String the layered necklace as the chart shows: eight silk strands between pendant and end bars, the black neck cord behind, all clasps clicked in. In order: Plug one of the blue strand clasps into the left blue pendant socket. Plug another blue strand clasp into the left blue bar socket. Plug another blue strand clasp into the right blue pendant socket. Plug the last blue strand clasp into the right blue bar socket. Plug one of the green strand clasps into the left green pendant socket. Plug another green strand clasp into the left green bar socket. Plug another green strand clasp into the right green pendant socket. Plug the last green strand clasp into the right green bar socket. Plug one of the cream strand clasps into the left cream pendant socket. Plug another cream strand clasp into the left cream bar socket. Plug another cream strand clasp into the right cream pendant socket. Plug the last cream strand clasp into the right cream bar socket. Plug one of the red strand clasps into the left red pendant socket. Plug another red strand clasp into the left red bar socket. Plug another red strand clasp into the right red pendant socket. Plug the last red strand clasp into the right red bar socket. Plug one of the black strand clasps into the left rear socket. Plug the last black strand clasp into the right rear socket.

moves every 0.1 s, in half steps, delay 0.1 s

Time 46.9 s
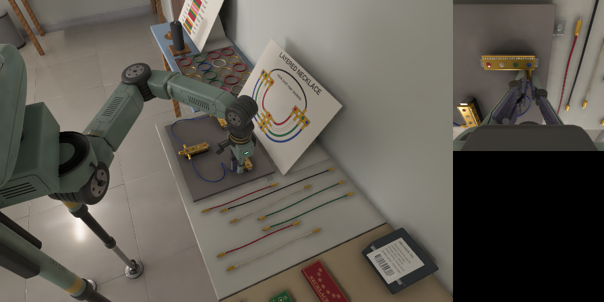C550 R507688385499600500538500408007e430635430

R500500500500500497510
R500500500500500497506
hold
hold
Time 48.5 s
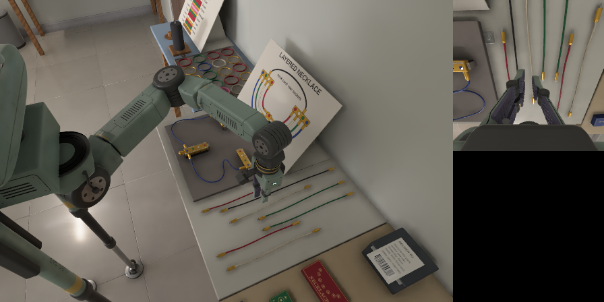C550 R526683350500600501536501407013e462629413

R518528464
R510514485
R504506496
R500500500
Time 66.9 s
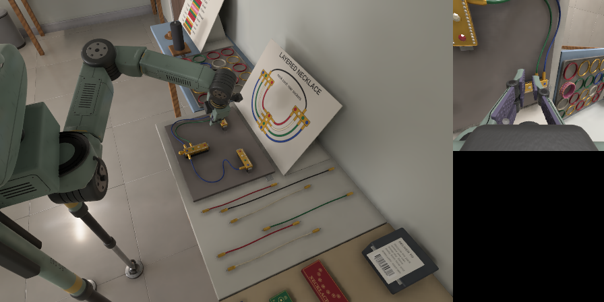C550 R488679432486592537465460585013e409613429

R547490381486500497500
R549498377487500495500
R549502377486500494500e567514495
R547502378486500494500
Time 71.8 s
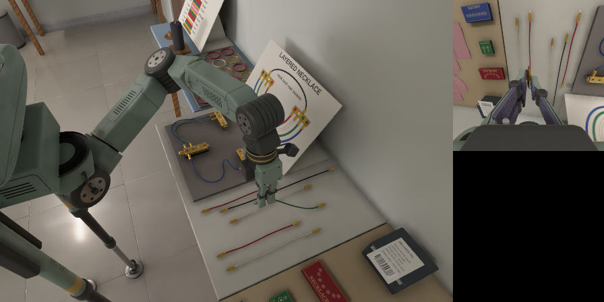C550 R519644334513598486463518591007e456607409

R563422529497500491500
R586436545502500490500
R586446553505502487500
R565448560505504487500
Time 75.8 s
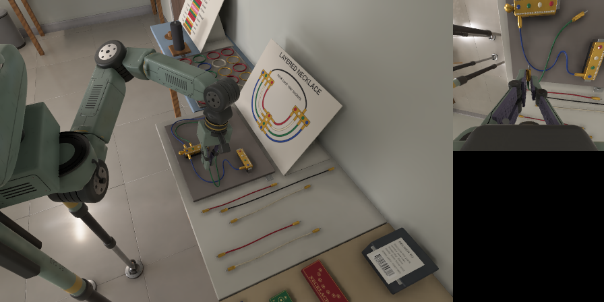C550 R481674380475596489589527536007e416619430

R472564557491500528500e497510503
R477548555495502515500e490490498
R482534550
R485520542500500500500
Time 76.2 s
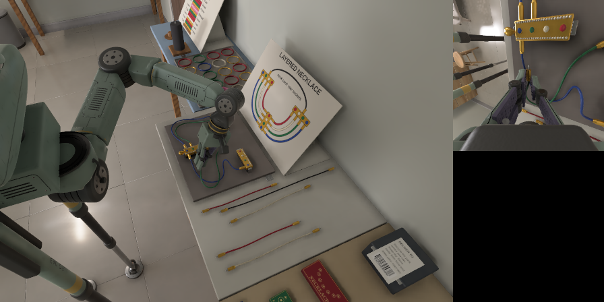C550 R475686391460590483583544534007e414621431

R486512532
R494504517
hold
hold
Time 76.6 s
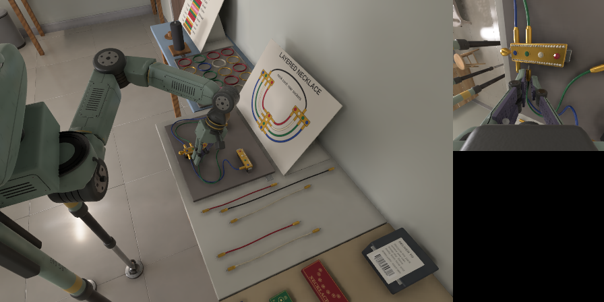C550 R473688396460590483583544534007e411622431

R500500500
hold
hold
hold
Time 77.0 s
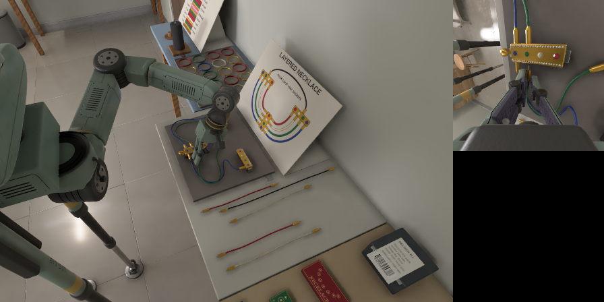C550 R473688396460590483583544534007e411622431

hold
hold
R498500504499498499500
R497500506496498498500
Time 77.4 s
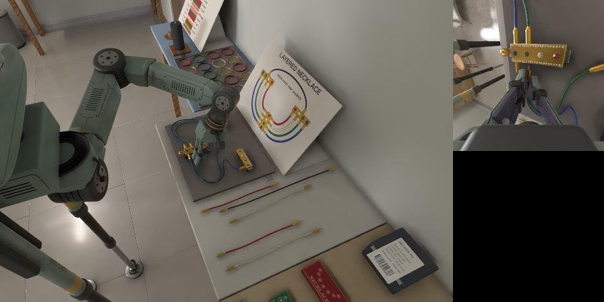C550 R473688396460590483583544534007e411623431

R497500508
R497500508
R495500510
R495500513
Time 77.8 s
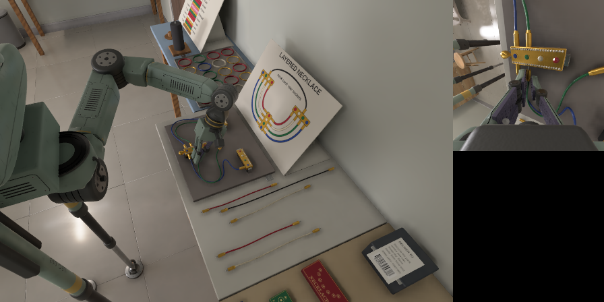C550 R472688398461590481583544534007e409623432

R494500514
R494500517
hold
hold
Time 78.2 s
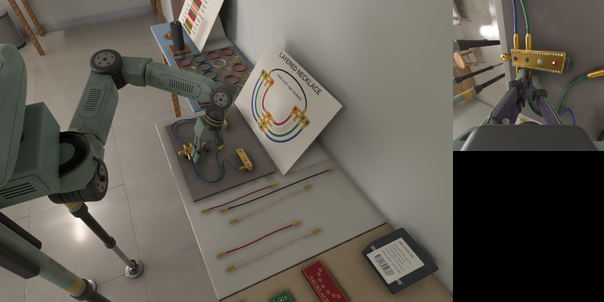C550 R472688399461590480583544534007e408623432

hold
hold
hold
R498500504
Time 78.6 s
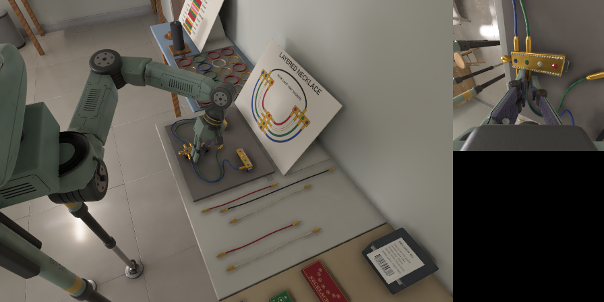C550 R472688399461590480583544534007e408623432

R499500501501500501510
R500500500501500501506
hold
hold
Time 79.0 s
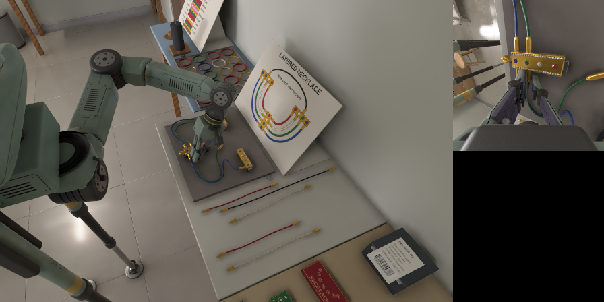C550 R472688399460590480583544534014e408623432

R501498501
R508482506
R518464510500506497500
R529456522505530487500
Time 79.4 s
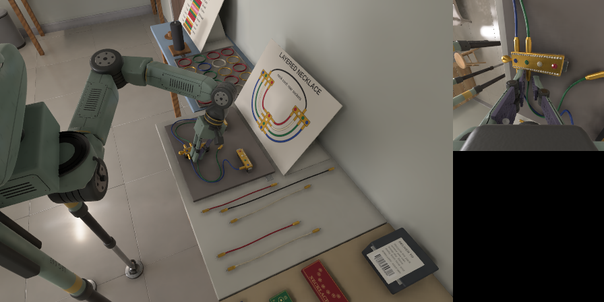C550 R473686400460590480583544534013e409622431

R537460531509556475500
R544472535508572468500e497470491
R547486538504576466500e487474493
R548504540498576466500e477506502
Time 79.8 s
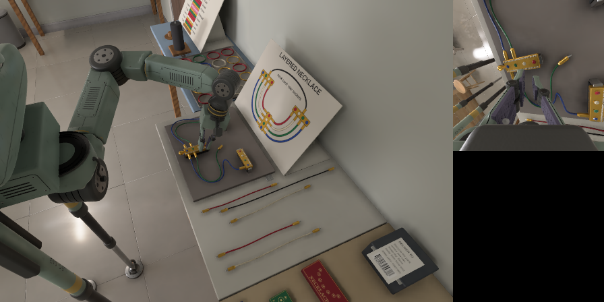C550 R481679406473596498596527500013e409617430

R550518538495576466500
R542528532492568469500
R532526522491556476500
R517518512495532486500
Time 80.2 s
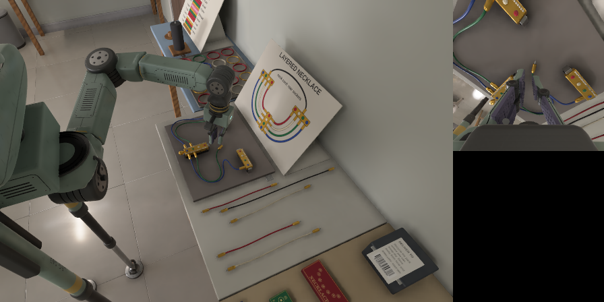C550 R490682413496600502587505451013e404626432

R507508504497512494500
hold
hold
R492512491
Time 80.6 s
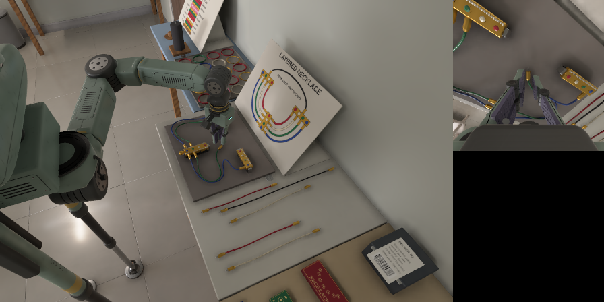C550 R492684414500600500582500442013e403628433

R486526483
R486534483
R492534488
R496526496
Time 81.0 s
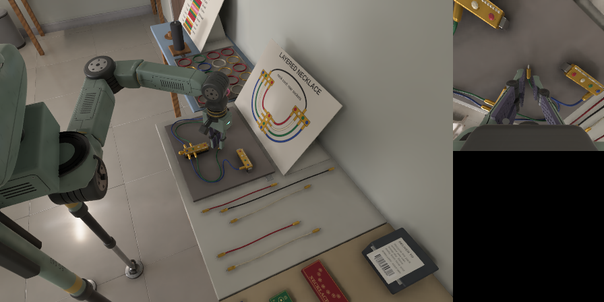C550 R489689412500600500582500443013e402631433

R499518499
R499508499
hold
hold
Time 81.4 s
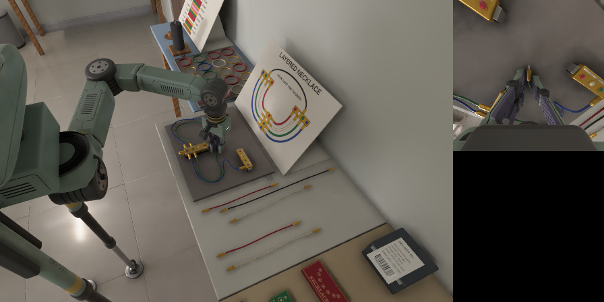C550 R489692411500600500582500443014e401632433

R500500500500500500486
hold
hold
hold
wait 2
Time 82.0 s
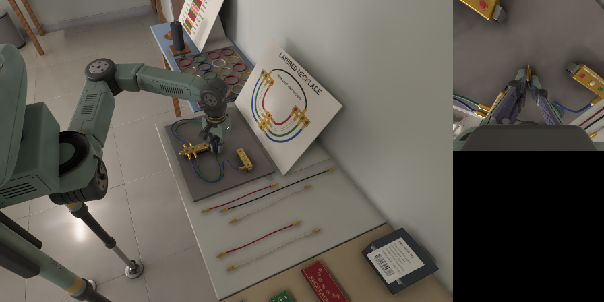C550 R489692411500600500582500443008e401632433

hold
hold
hold
hold
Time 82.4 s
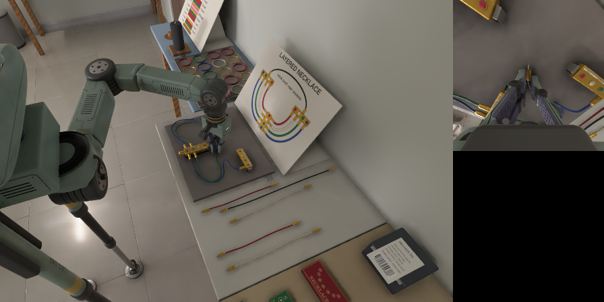C550 R489692411500600500582500443007e401632433

hold
hold
R500484497499502499500
R500466492497506497500
R502448476490520487500
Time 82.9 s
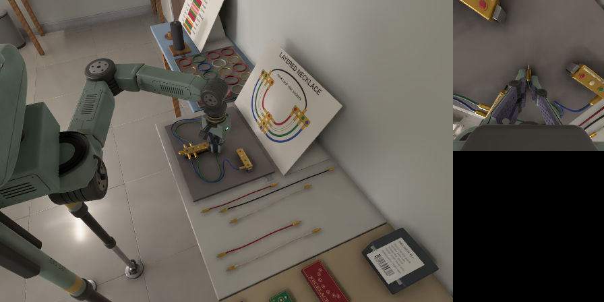C550 R489690411501600499581499442007e401631433

R507446458482536478500
R512462437472546474500
R518484417467552474500
R525510421467550476500
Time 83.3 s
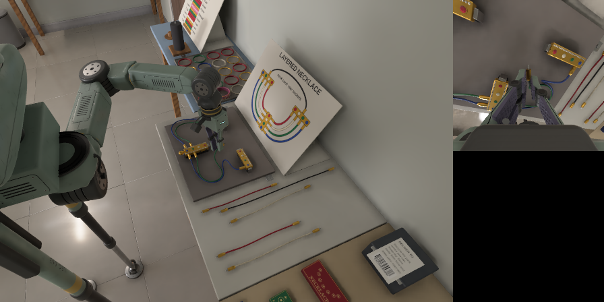C550 R491681401514598484562479424007e396638433

R531526437469544482500
R536534466478530488500
R540532487486518494500
R532522502494508497500
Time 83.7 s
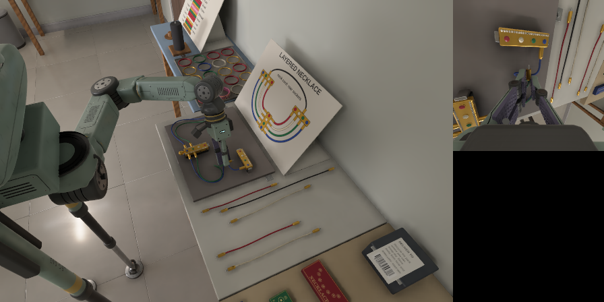C550 R497686390517591461536458417007e402651433

R525510506
R514504506
hold
hold
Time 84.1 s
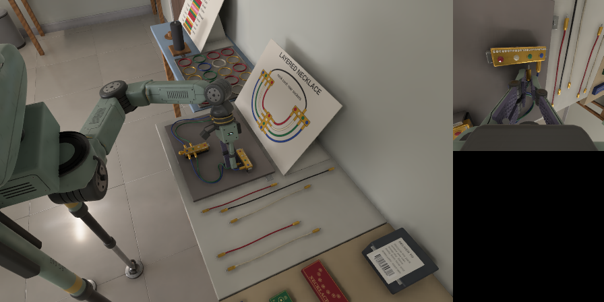C550 R502688391516590460534456417007e405652433

hold
hold
hold
R501500501
R504500502
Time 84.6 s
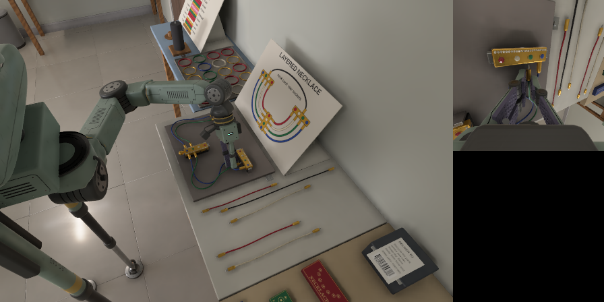C550 R502688391517590460534456417007e405652433

R507500502
R508500503
R510500505
R513500505
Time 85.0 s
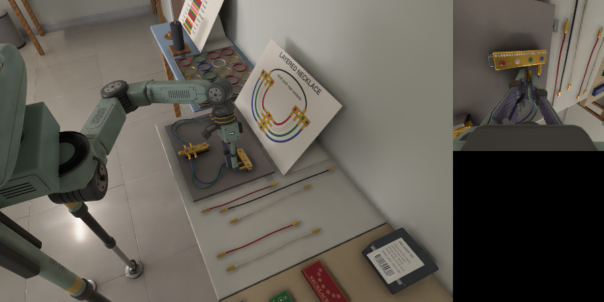C550 R503688391516590460534456417007e407652433

R513500505
R514500506
R514500506
hold
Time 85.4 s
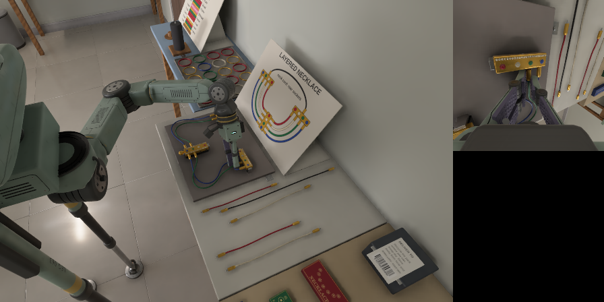C550 R505688392516590459534457417007e408652433

hold
R503500500
R500500500500498497510
R500500500500500497506
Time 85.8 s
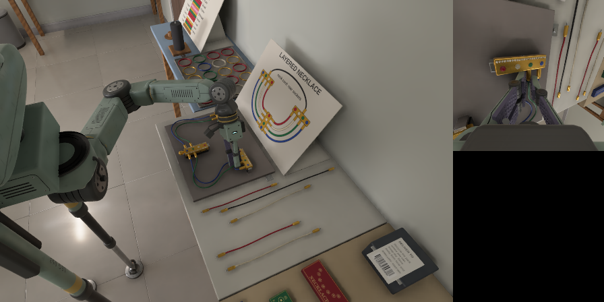C550 R505688392516590460535456417009e408652433

hold
hold
R500498500
R496482504
R494466503
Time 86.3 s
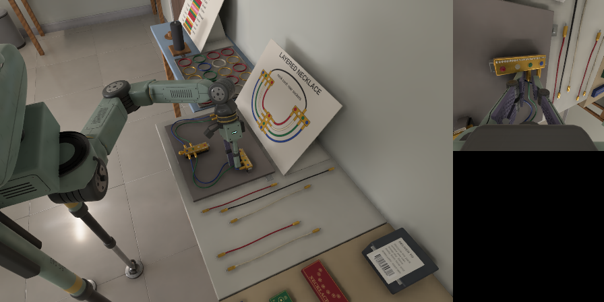C550 R505688392517590460534456417013e407652433

R496460482506500503500
R501464446514500506500
R505470407522500509500
R508478380528500512500
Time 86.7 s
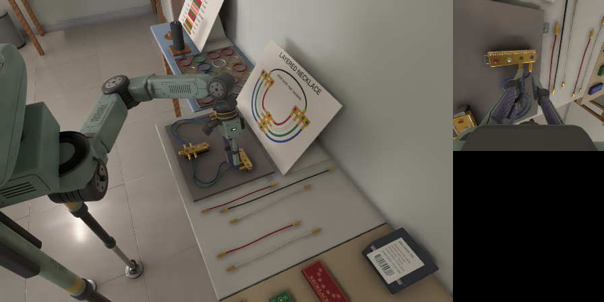C550 R504680385515593466535463414013e414642433

R508494369529498514500
R508506363532498514500
R508524377528500512500
R506538393527500511500
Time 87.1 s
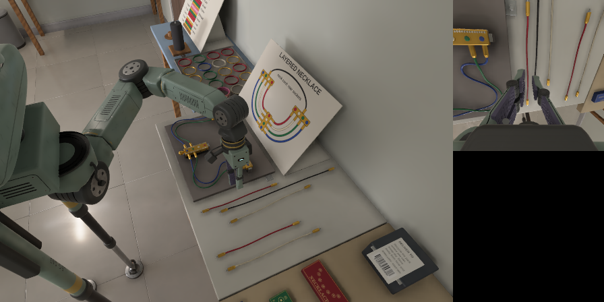C550 R506680358505599487538486409013e440626426

R504538422518500508500
R503530448513500505500
R501516477
hold
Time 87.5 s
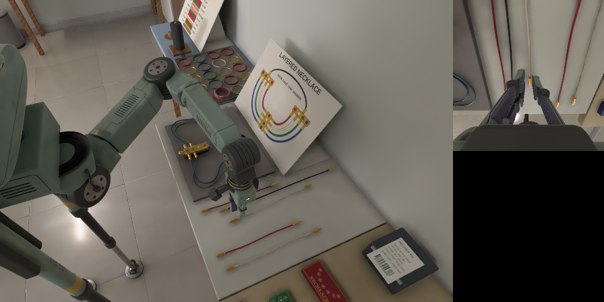C550 R506687343500600500539500408013e454623417

hold
hold
R497514500500496500500
R493528501500490500500
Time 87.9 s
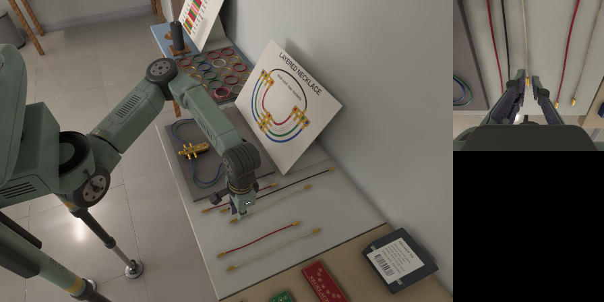C550 R506687343501600500539500408013e454623417

R493536501
R494532500500496500500
R497524500500498500500
R499516499
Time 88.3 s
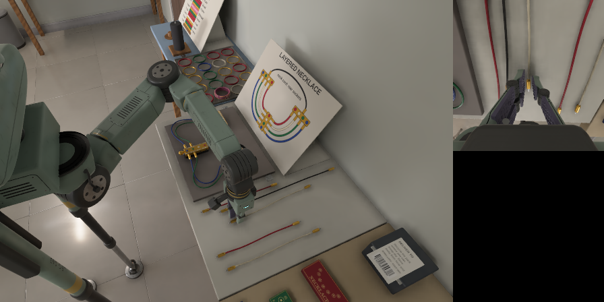C550 R505694343500600500543500410013e454626418

R500508500
hold
hold
R500500500500500500487
hold
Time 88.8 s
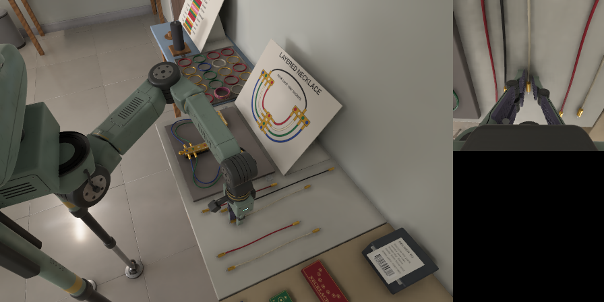C550 R505695343500600500544500410013e454626418

hold
hold
hold
hold
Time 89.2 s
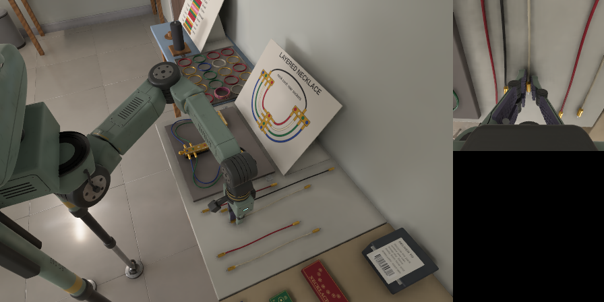C550 R505695343500600500544500410008e454626418

hold
hold
hold
hold
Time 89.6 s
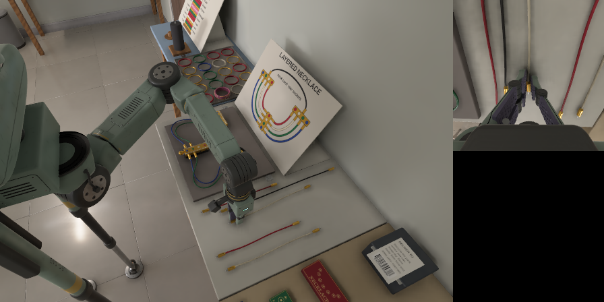C550 R505695343500600500544500410007e454626418

R501480501
R503454503
R507422504496500498500
R514396506493500496500
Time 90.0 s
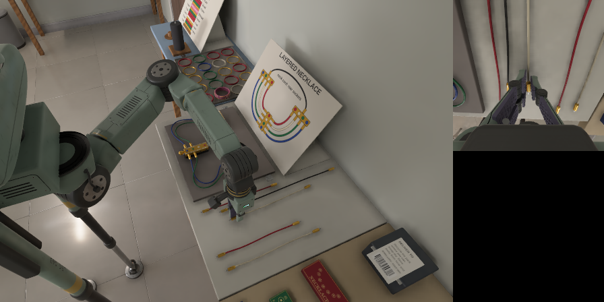C550 R506686344501600499543499410007e453623418

R518378510492500494500
R521368510492500491500
R522364509492500491500
R527370511492500491500
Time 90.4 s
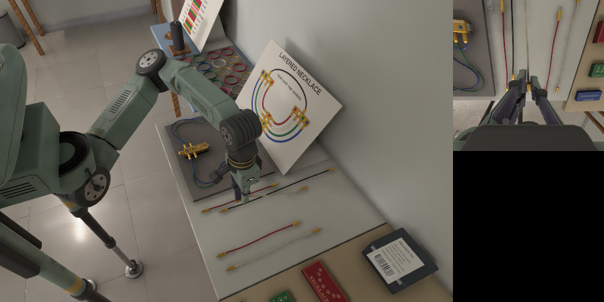C550 R510660346507600493543491410007e448614418

R546382520493498493500e498458483
R568396532496498493500
R588418543499496490500
R593436552502494490500
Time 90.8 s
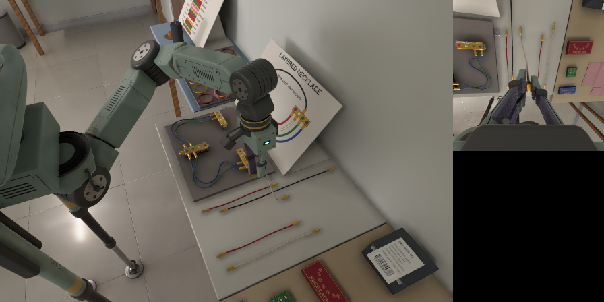C550 R522638351512599489544485411007e450607414

R576444563502490493500
R546450569502484493500
R511446575499476493500
R482442583497472494500
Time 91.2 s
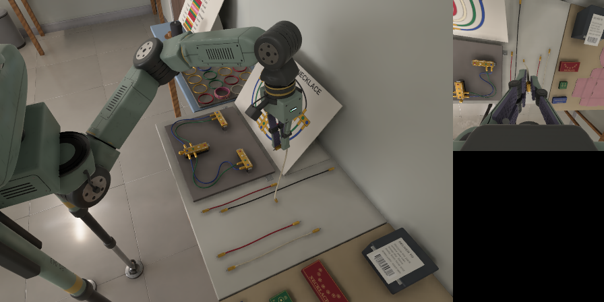C550 R532626365518598491552483417007e450603412

R463444592496466496500
R456448608494460497500
R450468616494458500500
R449488620496456501500
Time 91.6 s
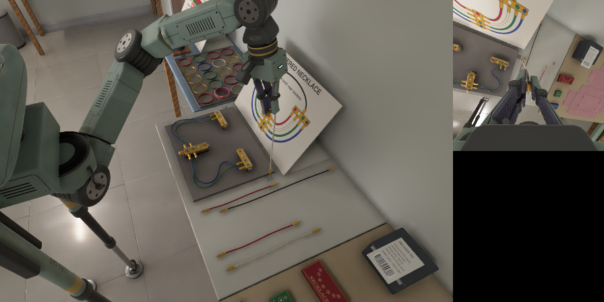C550 R524616387522597492572478434007e436601417

R450500619499456501500
R452506609499458501500e432498518
R449526595498456504500
R446548576498456504500
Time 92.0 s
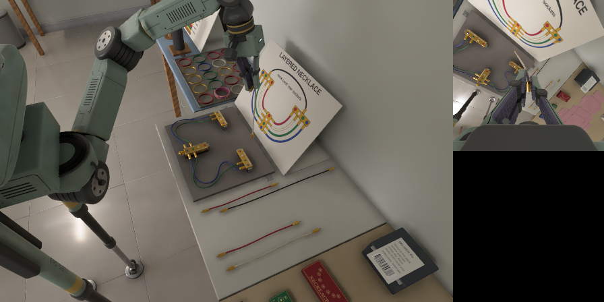C550 R513618409523597497589478460007e421601422

R436568555500456506500
R423574535498456507500
R403560511496460507500
R388538493494464508500
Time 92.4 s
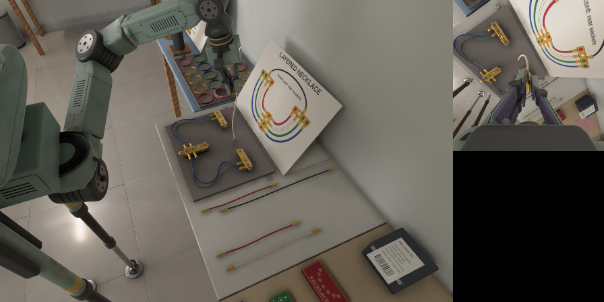C550 R498632417519598503598481490007e403606426

R383524481494466508500
R387522480494470508500
R407522503494474508500
R428522532494476508500
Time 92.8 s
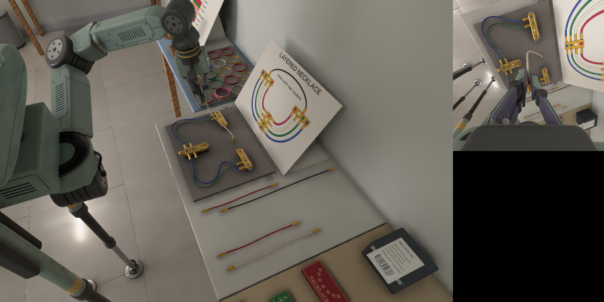C550 R475637415514599504598485512007e383609424

R454524568493474507500
R475530593493472507500e483512500
R486546601495476510500
R487568600498482513500
